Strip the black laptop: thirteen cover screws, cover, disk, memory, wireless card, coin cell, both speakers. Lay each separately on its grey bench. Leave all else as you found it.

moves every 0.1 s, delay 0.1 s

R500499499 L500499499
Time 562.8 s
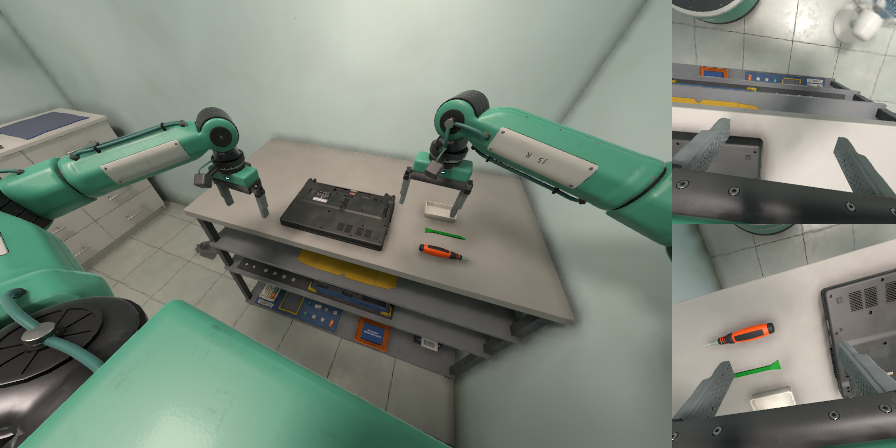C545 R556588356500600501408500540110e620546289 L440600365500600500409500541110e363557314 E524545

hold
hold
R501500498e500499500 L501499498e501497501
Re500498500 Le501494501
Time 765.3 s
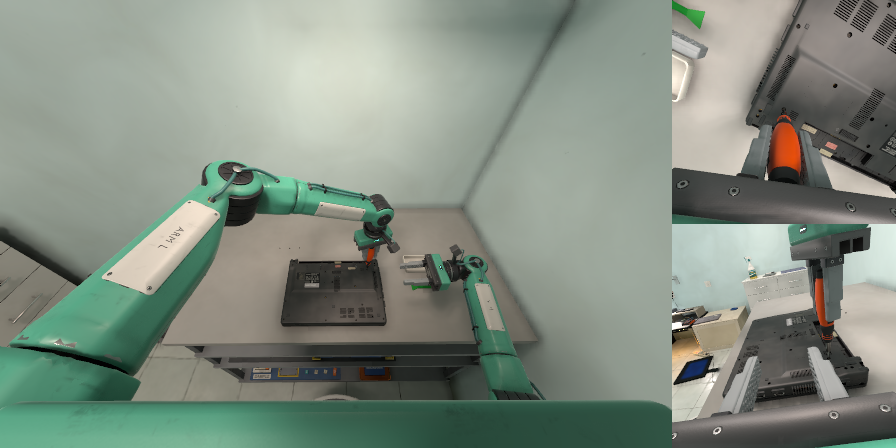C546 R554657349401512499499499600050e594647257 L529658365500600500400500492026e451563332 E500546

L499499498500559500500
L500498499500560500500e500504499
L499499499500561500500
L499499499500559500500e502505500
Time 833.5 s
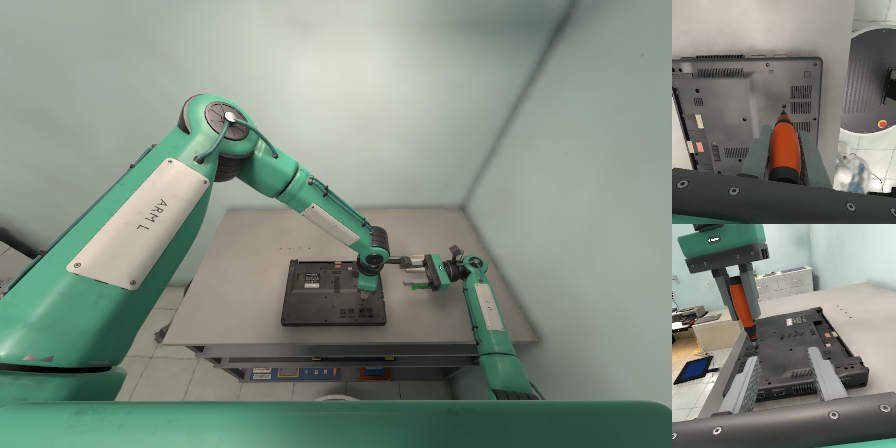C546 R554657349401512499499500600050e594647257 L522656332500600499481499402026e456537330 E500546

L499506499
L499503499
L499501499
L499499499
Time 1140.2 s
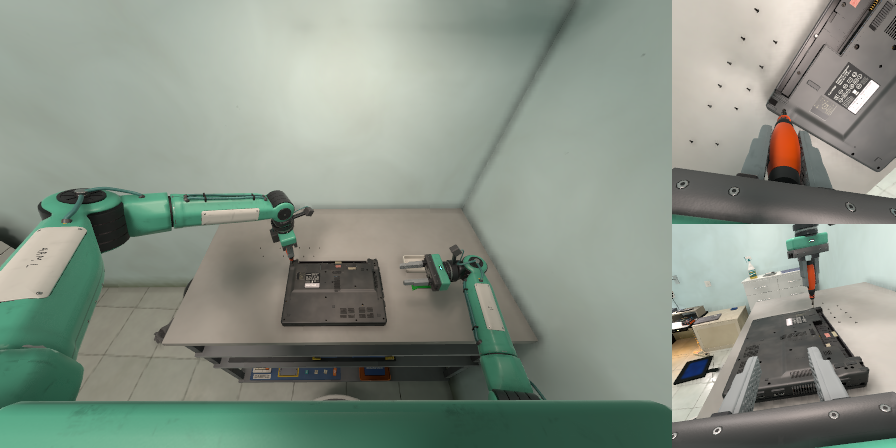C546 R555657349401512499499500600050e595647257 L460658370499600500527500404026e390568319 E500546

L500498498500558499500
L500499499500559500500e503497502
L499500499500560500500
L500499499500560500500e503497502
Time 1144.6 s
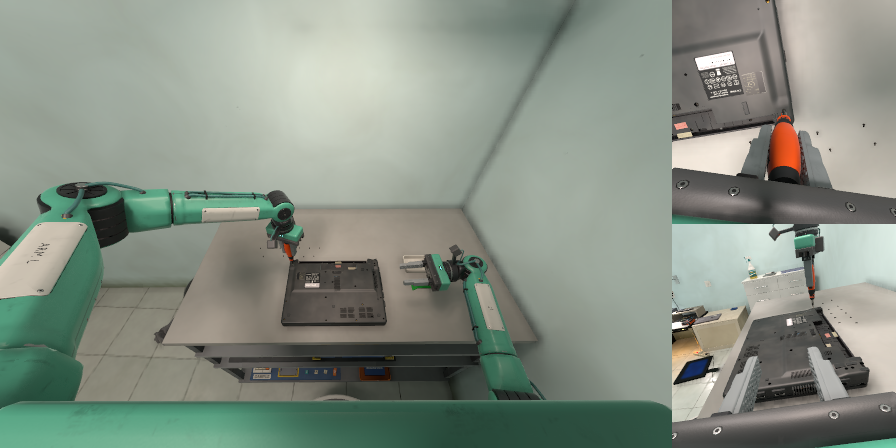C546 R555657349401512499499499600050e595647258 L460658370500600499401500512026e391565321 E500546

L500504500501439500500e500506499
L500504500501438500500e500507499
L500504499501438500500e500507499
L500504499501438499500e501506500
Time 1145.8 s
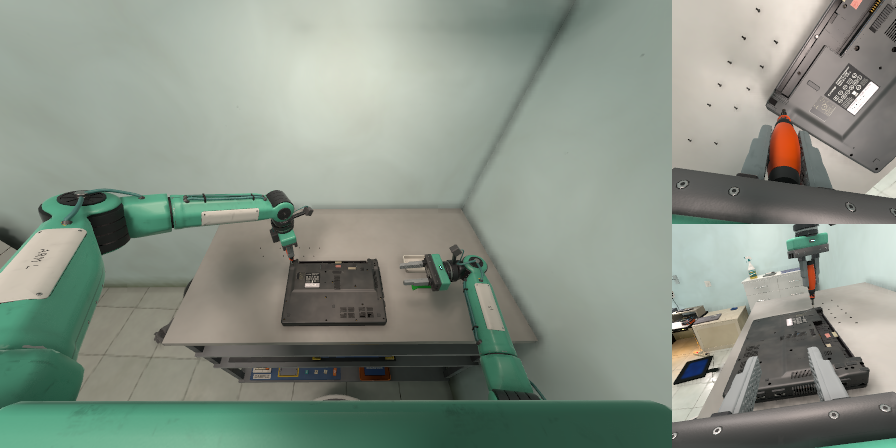C546 R555657349401512499499499600050e595647258 L460658370500600500540500409026e390569320 E500546

L500501499
L500498499500503500500
L499498499500524500500
L499498499501546500500e501497501
L500498498501557500500
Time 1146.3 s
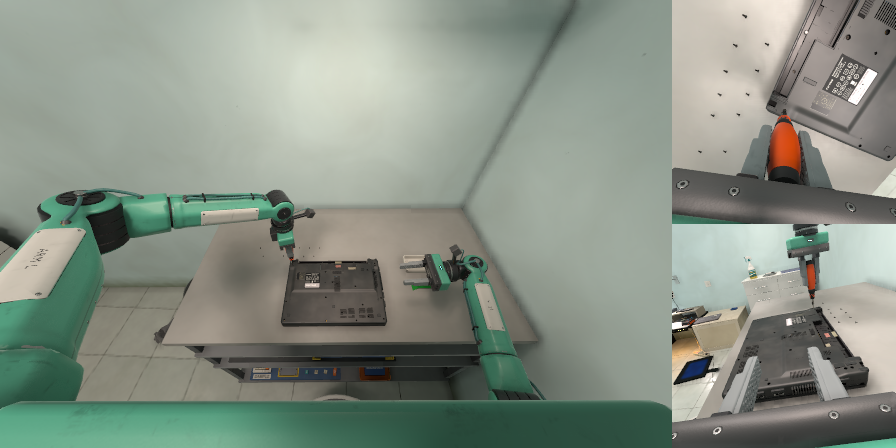C546 R555657349401512499499500600050e595647257 L460658370500600500507500400026e389568319 E500546

L500498499500560500500e503497502
L500499499499560500500
L500499499500559500500e504496503
L500499499500560500500
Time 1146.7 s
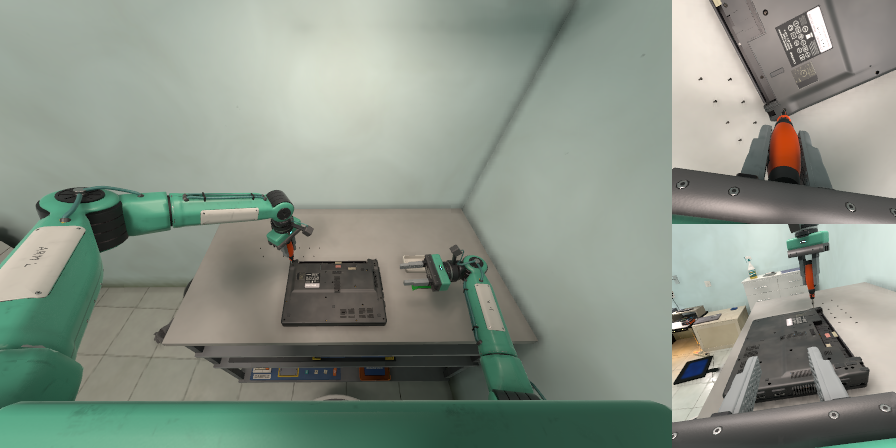C546 R555657349401512499499500600050e595647257 L460658370500600500427500432026e390566320 E500546

L499498499500561500500
L500499499500561500500e503498502
L500499499500560500500
L500499499500560500500e503497502
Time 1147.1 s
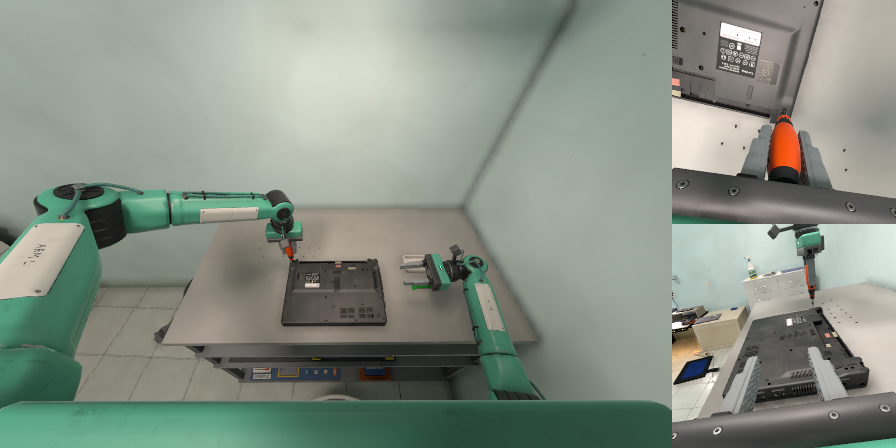C546 R555656349401512499499500600050e595647257 L460658370500600500401500515026e390565320 E500546

L499499499500560500500
L500499499500560500500e502498501
L500499499500560500500
L500499499501560500500e503498502
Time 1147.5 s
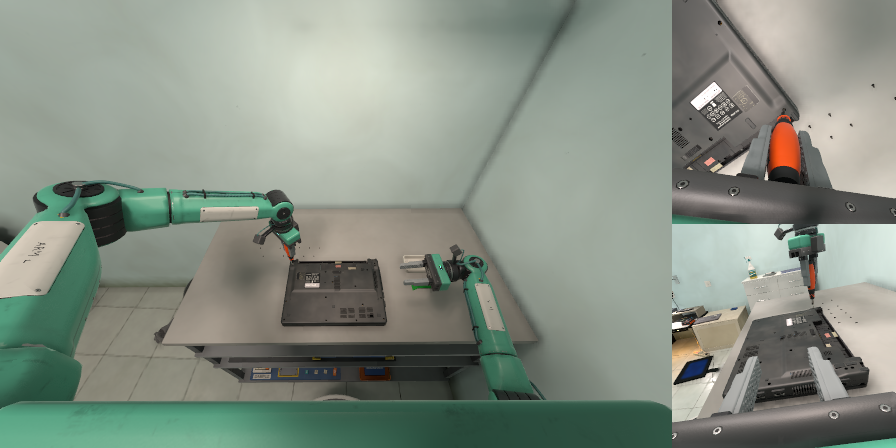C546 R555657349401512499499499600050e595647257 L460658370500600499450501586026e390564320 E500546

L500499499500560500500
L500498499500560500500e502498501
L499499499500560500500
L499499499501561500500e503499502
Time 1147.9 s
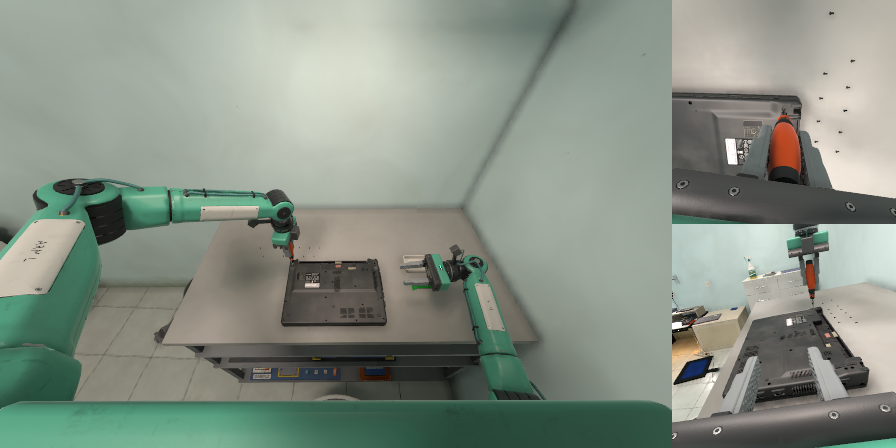C546 R555657349401512499499499600050e595647257 L460658370500600499536501593026e391563320 E500546

L500500499500561500500
L501499499500560500500e502499501
L500499499500560500500
L500498499501561500500e503498502
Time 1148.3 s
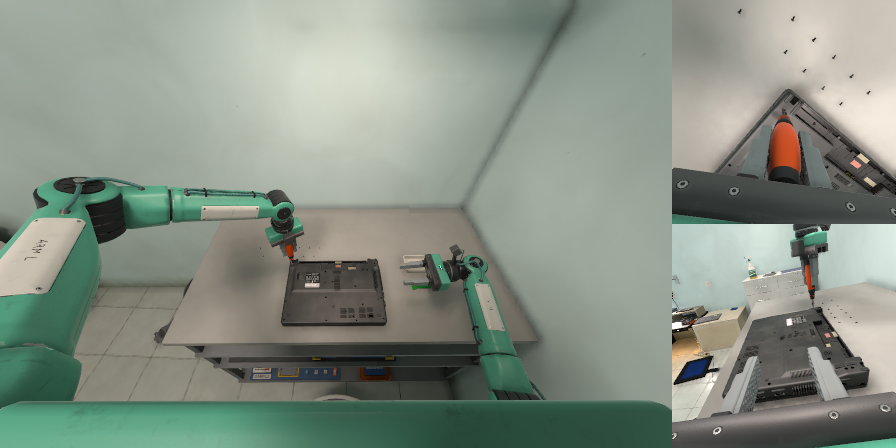C546 R555656349401512499499500600050e595647257 L460658370500600499596501529026e391563321 E500546

L500499499500560500500
L500498499500559500500e502499501
L499500499500556500500
L499502499500536499500
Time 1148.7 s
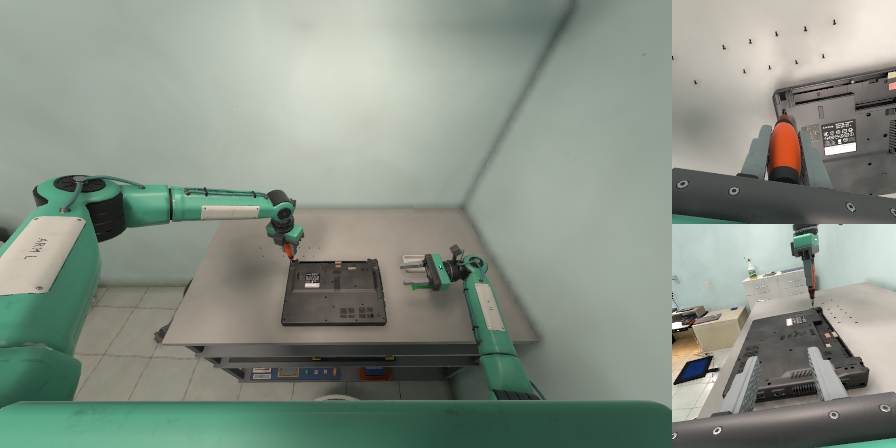C546 R555657349401512499499499600050e595647257 L460658370500600500584500446026e391562321 E500546

L500506498500509500500
L500504499500477500500e504502502
L500504499500452500500e504502502
L499505499500441500500e501505500
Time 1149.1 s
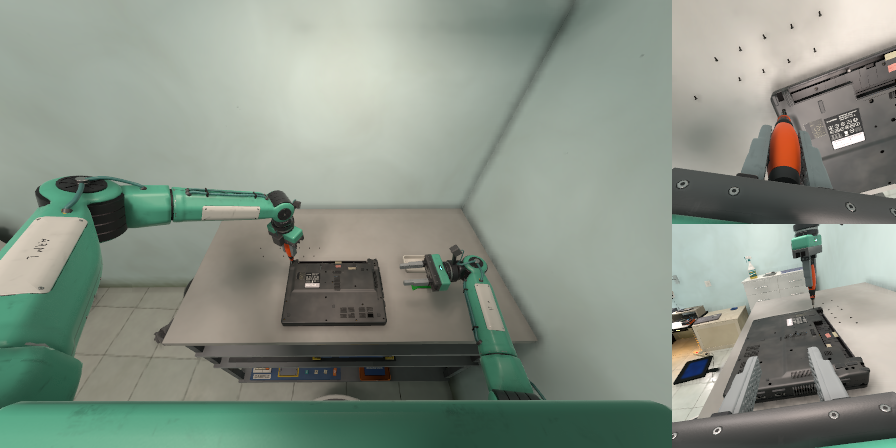C546 R555657349401512499499499600050e595647258 L460659371500600500594500467026e392562322 E500546

L499505499500439500500e501506500
L499504499500438499500e499506499
L499504498501439499500e499505499
L500504498501438500500e501505500
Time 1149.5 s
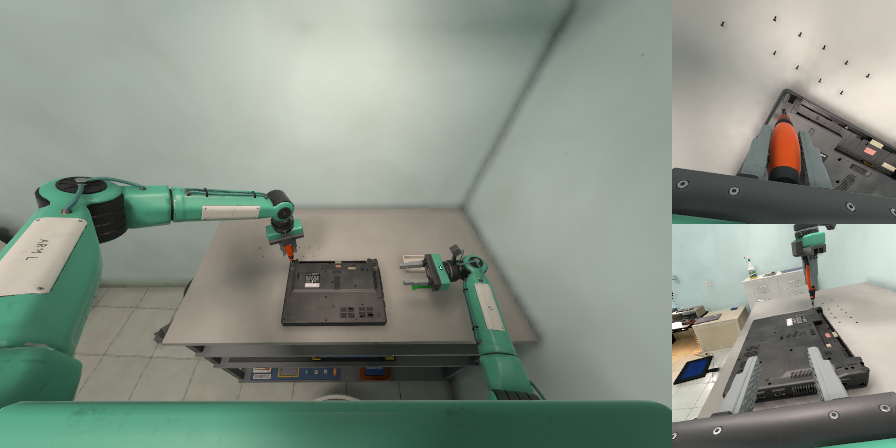C546 R555657349401512499499499600050e595647258 L459658371500600500585500553026e391563321 E500546

L500504499500438500500e503506501
L500505499500438500500e500506499
L500505499500439499500e501507500
L500504499501438499500e499506499
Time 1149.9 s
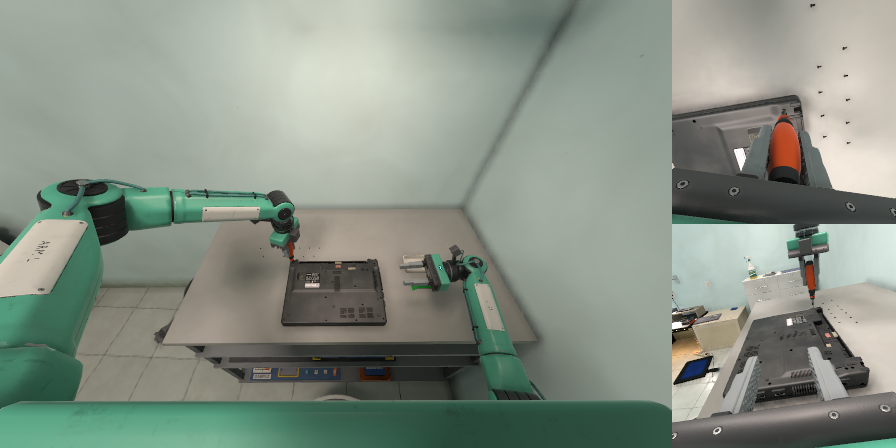C546 R555657349401512499499499600050e595647258 L459659371499600499512501599026e391564321 E500546

L500504499501438499500e499505499
L500504499501439500500e501506500
L500505499501439500500e501505500
L500504499501439499500e501506500
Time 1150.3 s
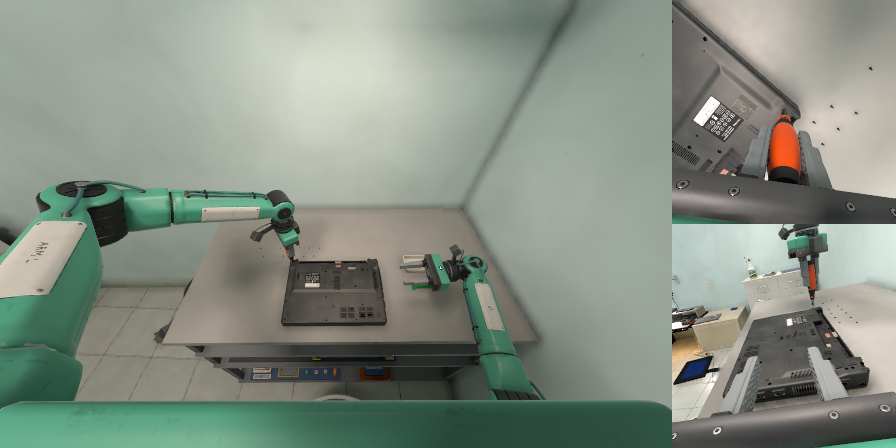C546 R555657349401512499499499600050e595647258 L460658370499600499430500572026e391565321 E500546

L500504499501438499500e501507500
L500504499501438499500e501508500
L500504500501438499500e500509499
L500505500501438499500e500507499
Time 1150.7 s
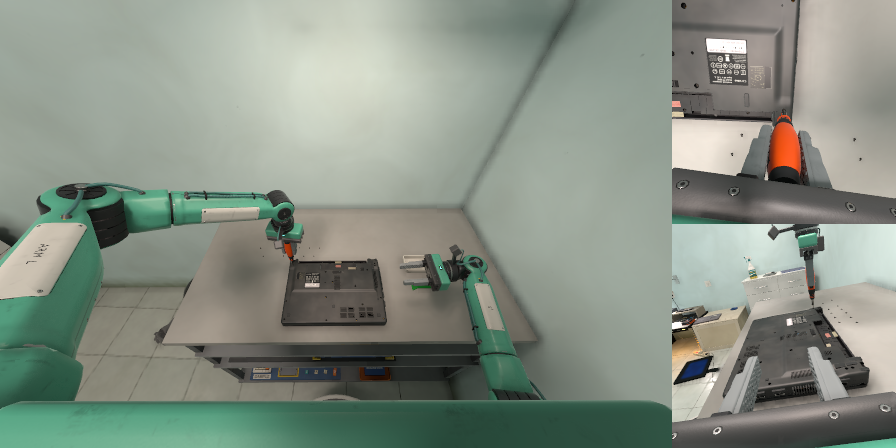C546 R555657349401512499499499600050e595647258 L460658370500600499401500490026e390566320 E500546

L500505499501438500500e500506499
L500504499501438500500e500507499
L500504499501438500500e500507499
L499505499501438499500e500507499
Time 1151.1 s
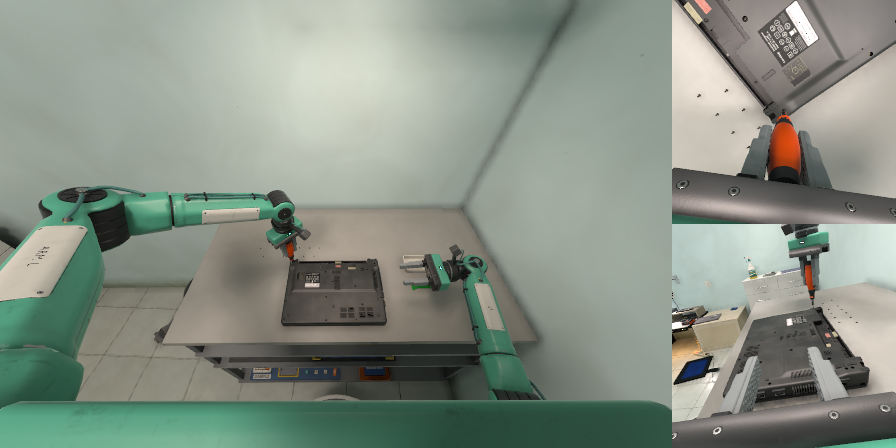C546 R555657349401512499499499600050e595647258 L460658370499600499446499416026e390568320 E500546

L499505499501439499500e500507499
L499504499501439500500e500507499
L500504500501442500500e502508500
L499505499501463500500
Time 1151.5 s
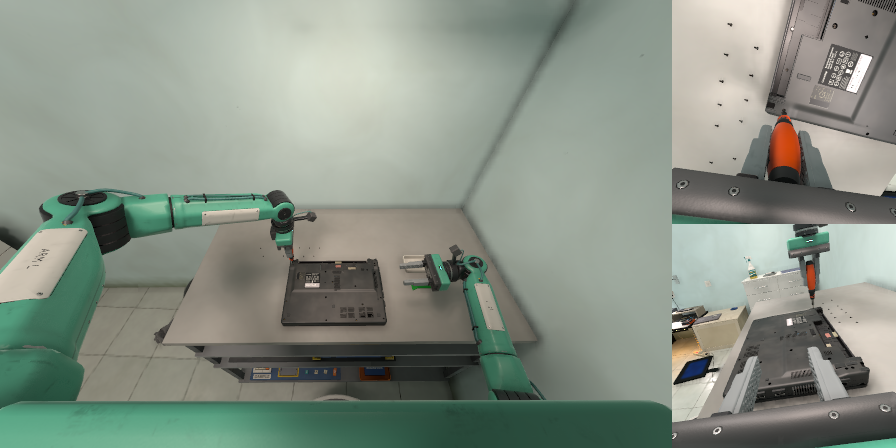C546 R555657349401512499499499600050e595647258 L460658371499600499529499404026e390569320 E500546

L499505499501485499500
hold
hold
hold
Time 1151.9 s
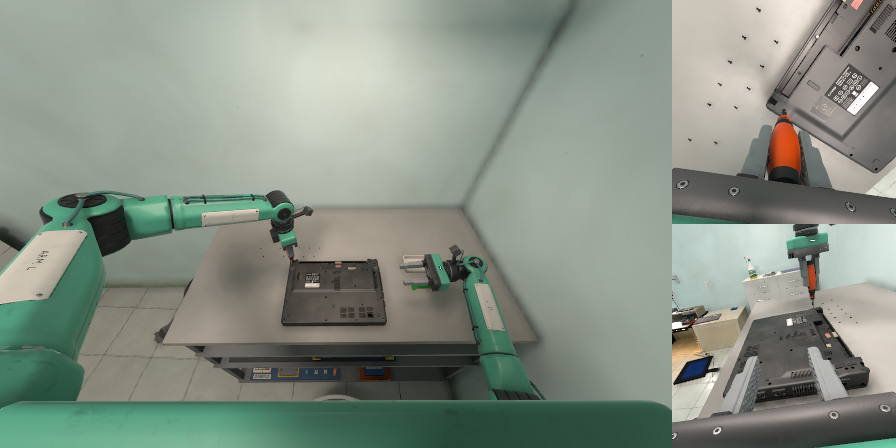C546 R555657349401512499499499600050e595647258 L460658371500600500541500409026e389570319 E500546

L500501499
L500498499500503500500
L500497499500524500500
L500497499501547500500e502496502
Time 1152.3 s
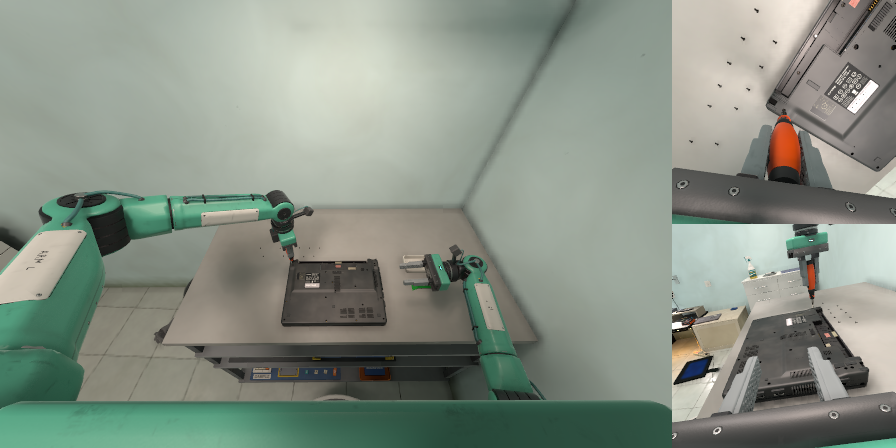C546 R555657349401512499499500600050e595647257 L460658370500600499527499404026e389569319 E500546

L499498499501557500500
L499499499500560500500e504496503
L500500498499559500500
L500499499500559500500
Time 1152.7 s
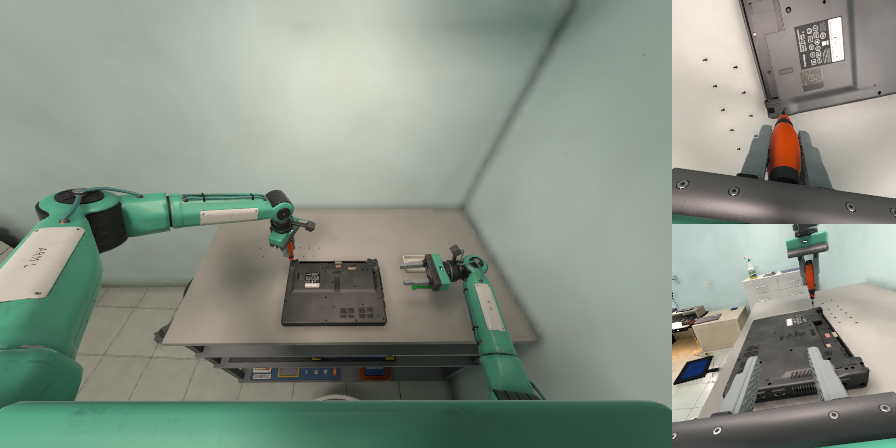C546 R555657349401512499499499600050e595647257 L460658370500600500443500418026e390567319 E500546

L499499499500560500500e501497501
L499498499500561500500
L500498499500560500500e503497502
L500499499500560500500
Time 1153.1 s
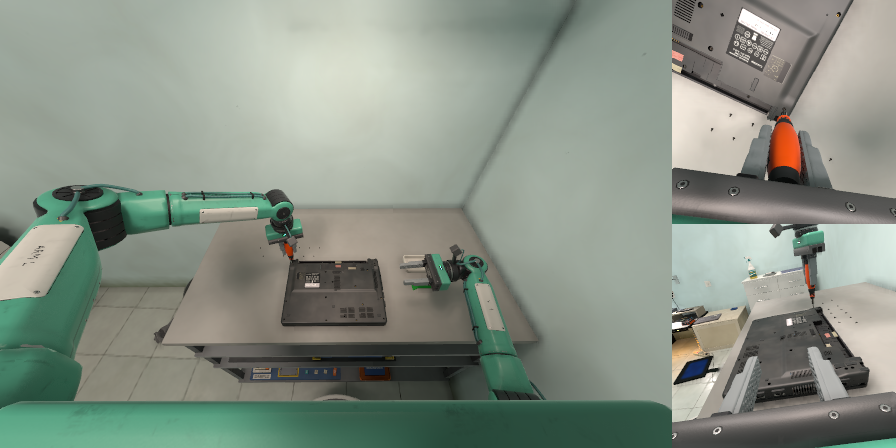C546 R555656349401512499499500600050e595647257 L460658370500600500400500493026e390566320 E500546

L500499499500560500500e503497502
L500500499500561500500
L500499499500561500500e502498501
L500499499500559500500
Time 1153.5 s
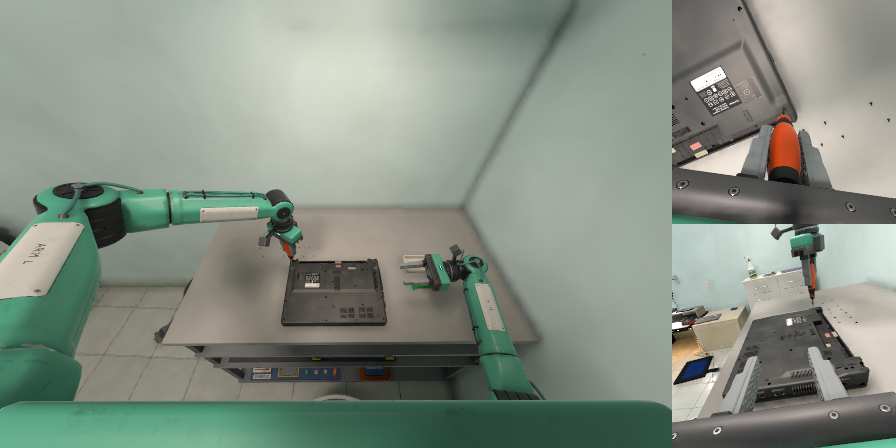C546 R555657349401512499499500600050e595647257 L460658370500600499432501573026e390565320 E500546

L500499499501560500500e503497502
L500499499501560500500
L500498499500561500500
L499499499500561500500e503499502
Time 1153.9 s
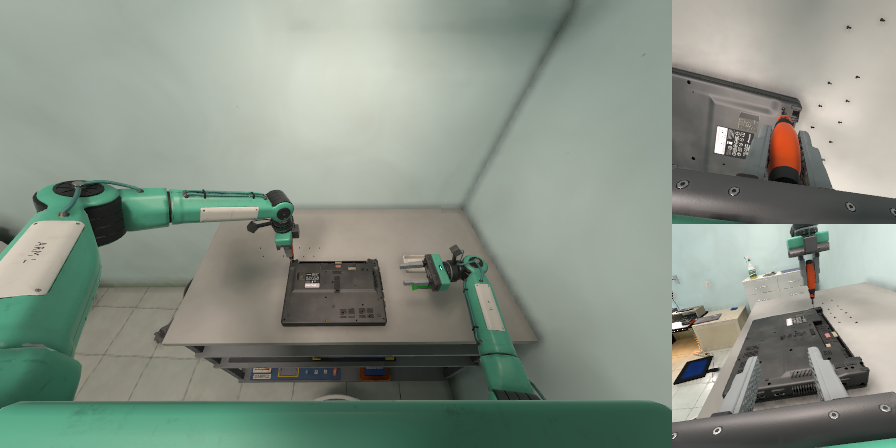C546 R555657349401512499499500600050e595647257 L460658370500600499514501599026e390564320 E500546

L500499499500561500500
L500499499500559500500e502498501
L500499499500559500500
L500499499501560500500e503497502
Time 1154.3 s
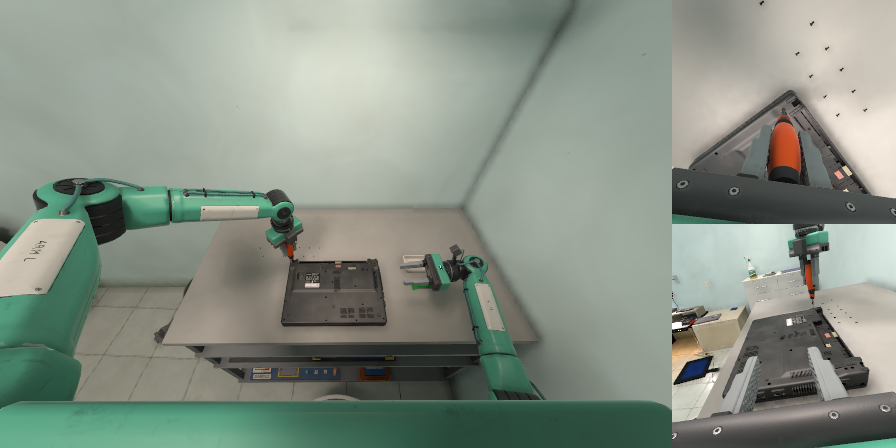C546 R555657349401512499499499600050e595647257 L460658370500600499586500551026e391563321 E500546

L500499499501561500500
L500499499500561500500
L500499499500560500500e502500501
L500500499500556500500
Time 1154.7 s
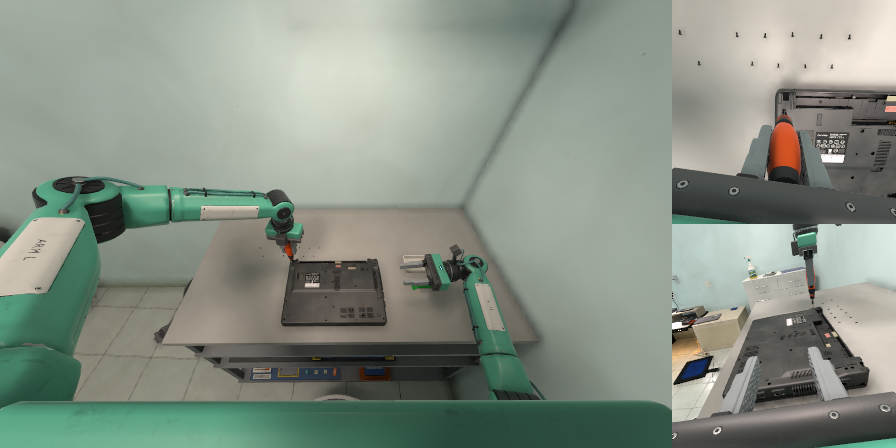C546 R555656349401512499499500600050e595647257 L460658370500600500593500464026e391562321 E500546

L500502499500535500500
L499505498500509500500
L499504499500477500500e504503502
L499504499500453500500e504503502
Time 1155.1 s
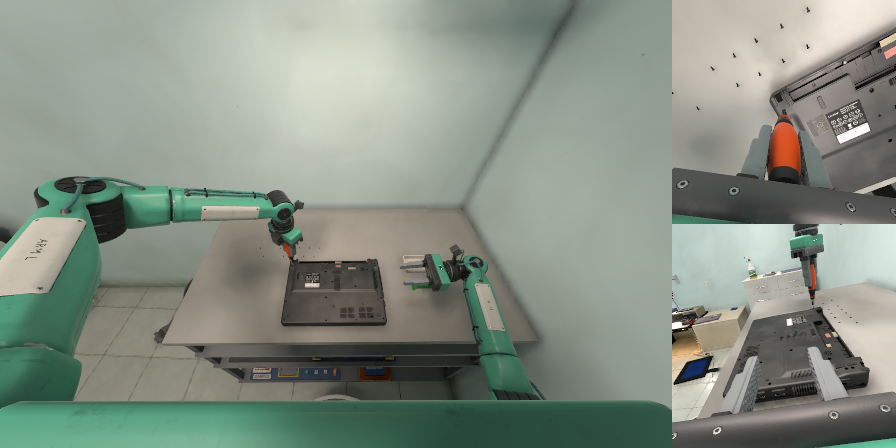C546 R555657349401512499499499600050e595647258 L460658371500600500586500449026e391563322 E500546

L499505499500441500500e501504500
L499505499500438499500e501507500
L499504499500438499500e499505499
L500504499501439500500e501506500
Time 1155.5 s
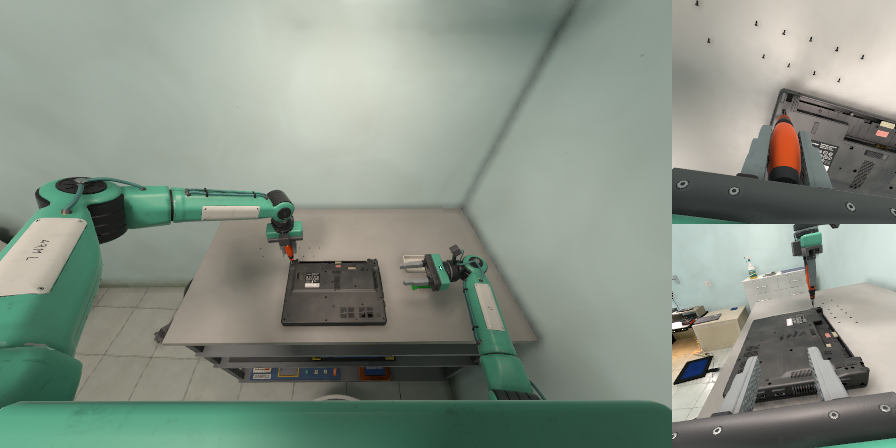C546 R555657349401512499499499600050e595647258 L459658371500600499594500533026e391563321 E500546

L500504499501439500500e501506500
L500504499500438500500e500506499
L500505499500438499500e501506500
L500505499501438499500e501506500
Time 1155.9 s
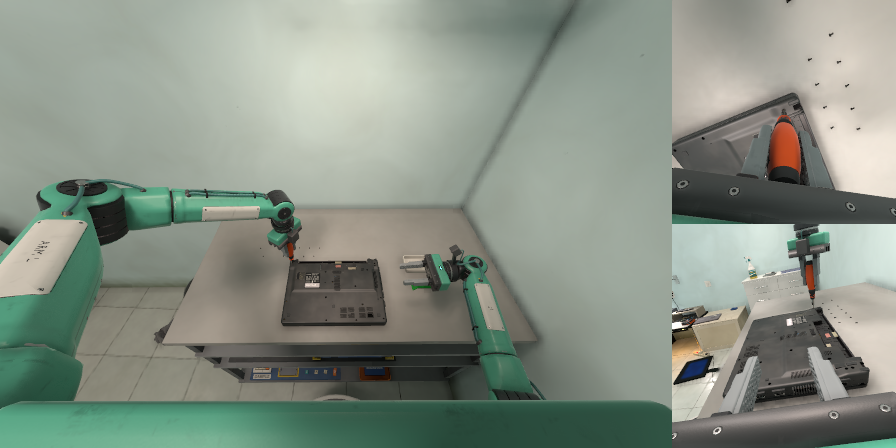C546 R555657349401512499499499600050e595647258 L460658371499600499533501594026e391564321 E500546

L500504498501439500500e498506498
L500504499501438499500e498507498
L500505499501439499500e501506500
L500505499501439499500e501506500
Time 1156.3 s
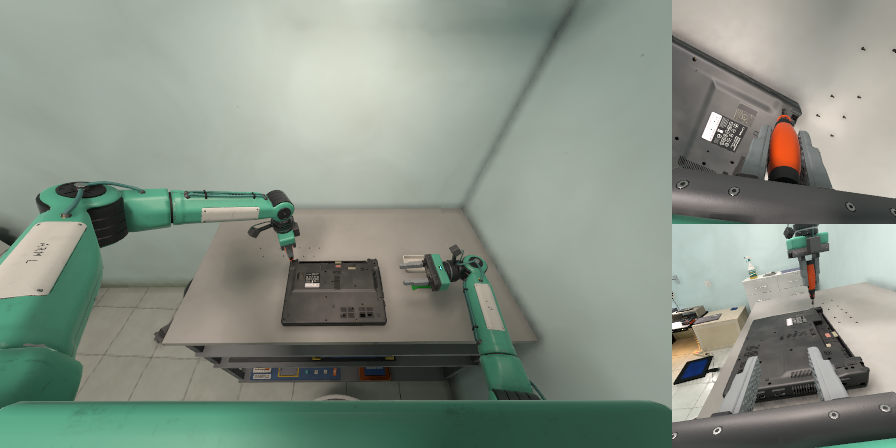C546 R555657349401512499499499600050e595647258 L460658371500600499448500585026e391565321 E500546

L500504499501438499500e501507500
L500504499501438499500e501508500
L500504500501438499500e500508499
L500504499501438499500e500509499
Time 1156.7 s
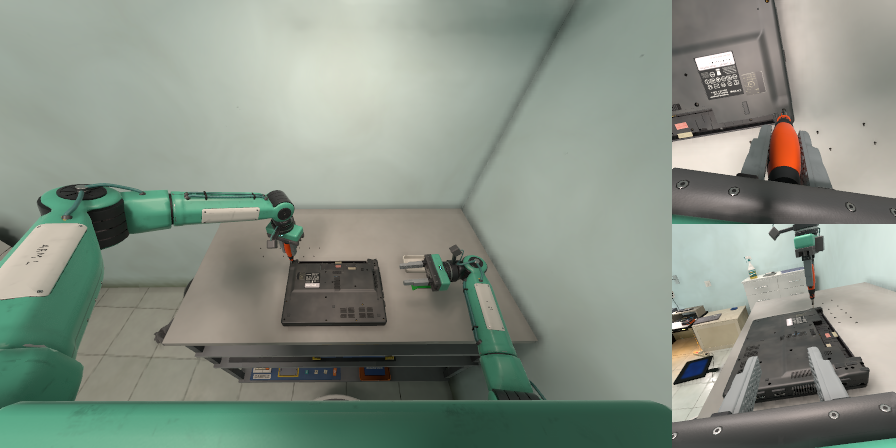C546 R555657349401512499499499600050e595647258 L460658370499600499401500512026e390566320 E500546

L500504499501438499500e501507500
L500504499501438499500e501506500
L500504499501438499500e500507499
L500504499501439499500e500508499
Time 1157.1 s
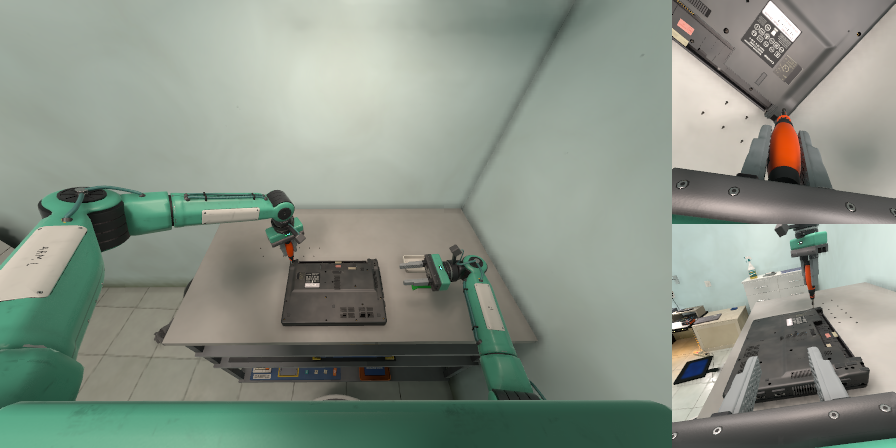C546 R555657349401512499499499600050e595647258 L460658370499600499429499430026e390568320 E500546

L500505500501439499500e500508499
L500505500501438499500e499508498
L500504500501438499500e499508498
L499504499501442499500e499508498
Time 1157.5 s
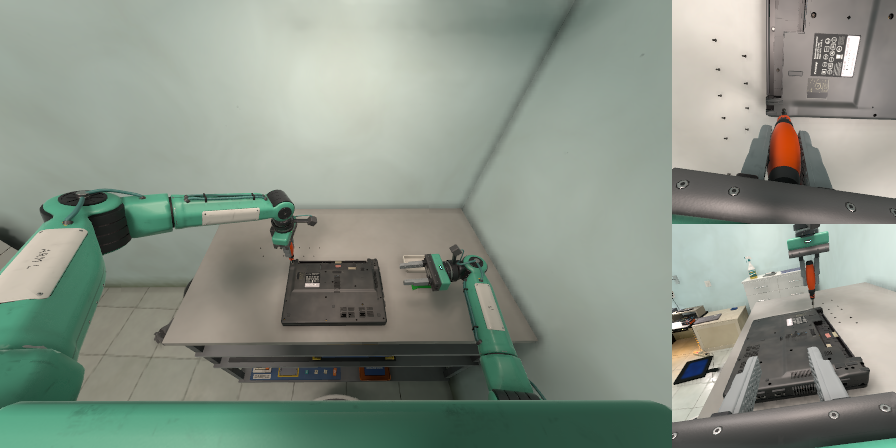C546 R555657349401512499499499600050e595647258 L460658371499600499510499400026e390569320 E500546

L499501499501463499500
L500498499501485500500
hold
L500498499
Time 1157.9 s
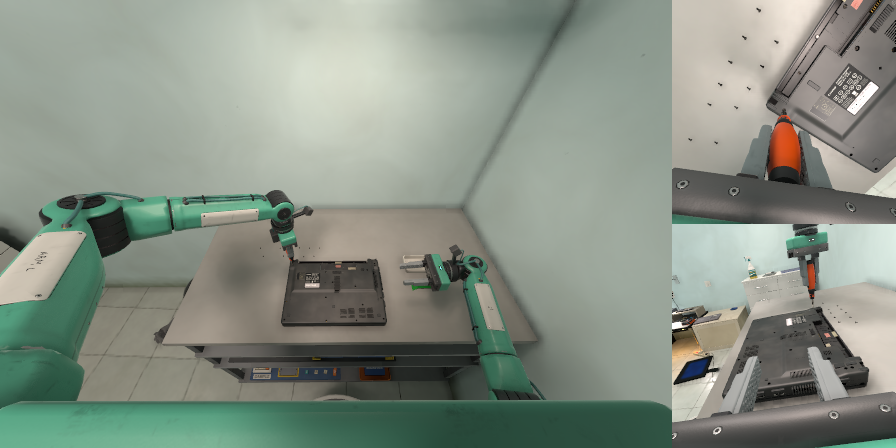C546 R555657349401512499499500600050e595647257 L460658370500600500541500409026e389570318 E500546

hold
hold
hold
hold
L500499499500525500500
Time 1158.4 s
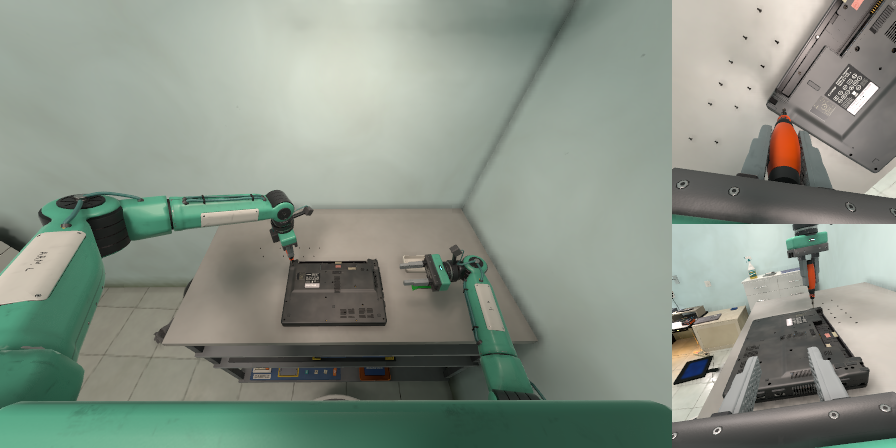C546 R555657349401512499499500600050e595647257 L460658370500600500541500409026e389570319 E500546

L500498499500550500500e501497501
L500498499500559500500
L500499499500560500500e504496503
L500500498500560500500
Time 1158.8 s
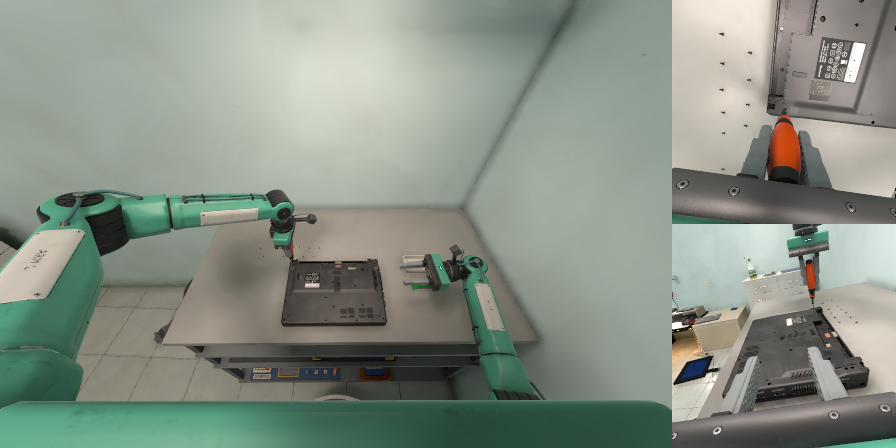C546 R555657349401512499499500600050e595647257 L460658370500600500473500404026e389568319 E500546

L499499499500559500500e501497501
L499499499500559500500
L500498499500560500500e504496503
L500499499500561500500
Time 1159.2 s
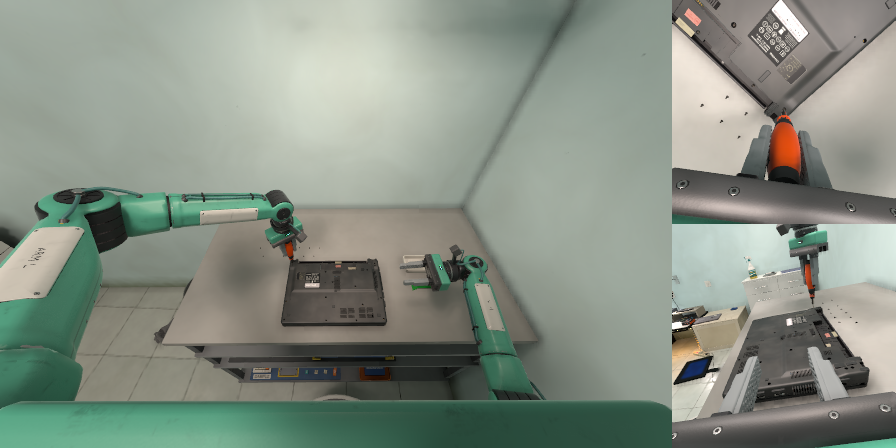C546 R555657349401512499499500600050e595647257 L460658370500600500408500460026e389567319 E500546

L500499499500560500500
L499500498500560500500e503498502
L499499499500559500500
L500498499500560500500
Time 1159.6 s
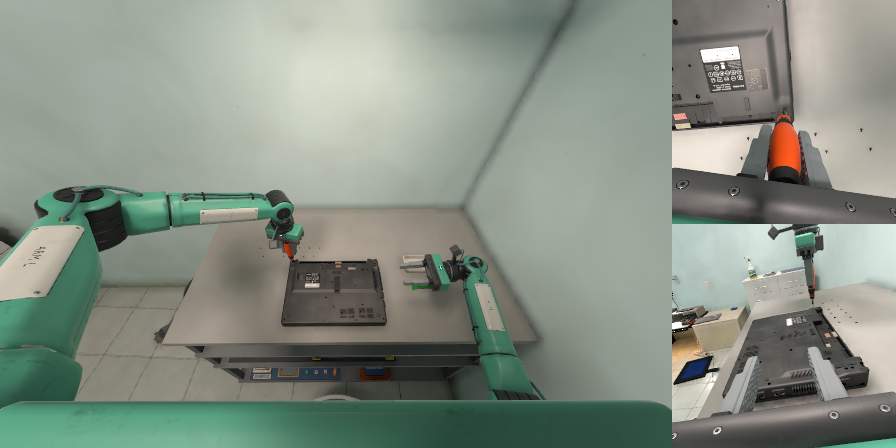C546 R555657349401512499499499600050e595647257 L460658370500600500412500547026e390566320 E500546

L500499499500560500500e503498502
L499499499500561500500
L500499499501561500500e503497502
L500499499501559500500
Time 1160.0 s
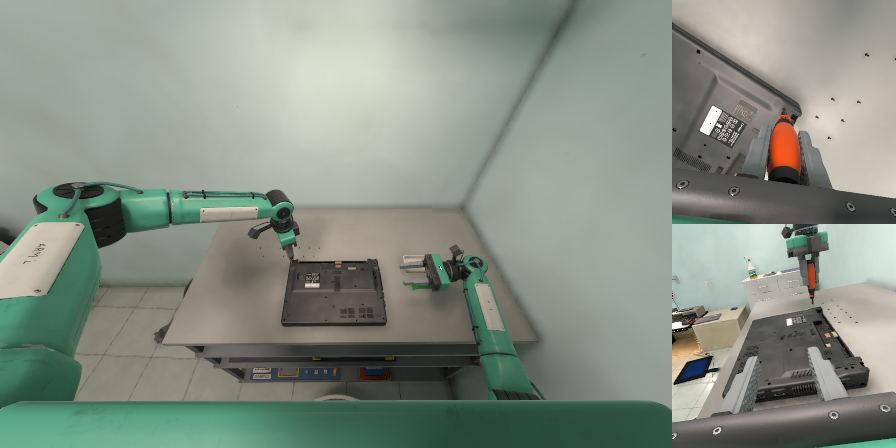C546 R555657349401512499499500600050e595647257 L460658370500600499481501598026e390565320 E500546

L500498499501560500500e503498502
L500499499500560500500
L500499500500561500500e503497502
L500499499500560500500
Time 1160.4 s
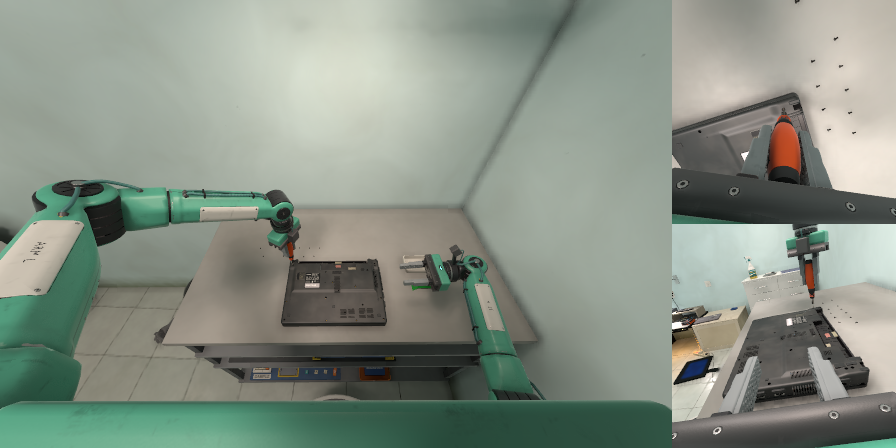C546 R555657349401512499499500600050e595647257 L460658370500600499565500576026e391563320 E500546

L500498499500560500500
L500499499500560500500e501499500
L499499499501560500500
L500499499501561500500e503497502
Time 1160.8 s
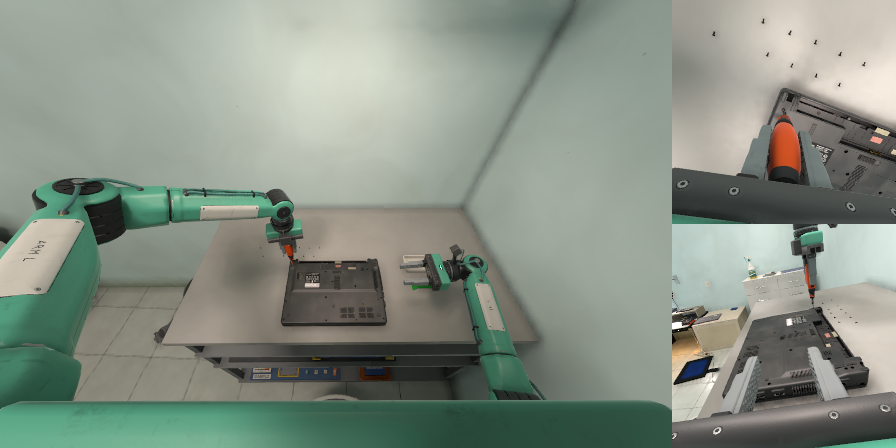C546 R555657349401512499499499600050e595647257 L460658370500600499600500497026e391563321 E500546

L500500498500556500500
L500502499500535500500
L500505499500509500500
L500504499500477500500
